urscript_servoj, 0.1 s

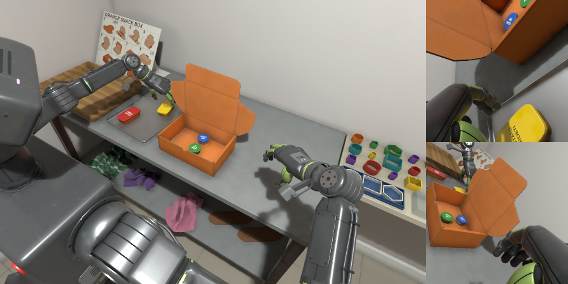R joints 4 76 18 104 116 -68 -38, 428 -365 1037, 22 27 -94, 61 71 35, 60, tips 15 9 125, 21 84 125, 4 84 125, -13 85 121, -27 87 110. L joints 72 32 -56 55 89 -68 -73, 664 216 911, 34 7 -94, -19 98 0, 75, tips 15 -1 124, 24 -92 126, 7 -92 125, -10 -40 66, -21 -39 60. Torso joints 380. Base. Camera -41 -400 1564, 64 32 -70, 49 -87 6
servoj([0.0665, 1.3186, 0.3198, 1.8168, 2.0161, -1.1953, -0.6603]) # right
rq_move(95) # right
set_thumb([0.015, 0.009, 0.125]) # right
set_index([0.021, 0.084, 0.125]) # right
set_middle([0.004, 0.084, 0.125]) # right
set_ring([-0.013, 0.085, 0.121]) # right
set_little([-0.027, 0.087, 0.110]) # right
servoj([1.2482, 0.5545, -0.9726, 0.9567, 1.5614, -1.1783, -1.2791]) # left
rq_move(55) # left
set_thumb([0.015, -0.001, 0.124]) # left
set_index([0.024, -0.092, 0.126]) # left
set_middle([0.007, -0.092, 0.125]) # left
set_ring([-0.010, -0.040, 0.066]) # left
set_little([-0.021, -0.039, 0.060]) # left
set_torso([0.380])
set_base([0.000, 0.000, 0.0000])

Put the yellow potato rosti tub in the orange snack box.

servoj([0.0648, 1.3178, 0.3234, 1.8179, 2.0153, -1.1965, -0.6592]) # right
rq_move(94) # right
set_index([0.021, 0.085, 0.125]) # right
servoj([1.2081, 0.5440, -0.9681, 0.9401, 1.5537, -1.1426, -1.3092]) # left
set_little([-0.021, -0.039, 0.059]) # left
set_base([0.000, 0.000, -0.0002])
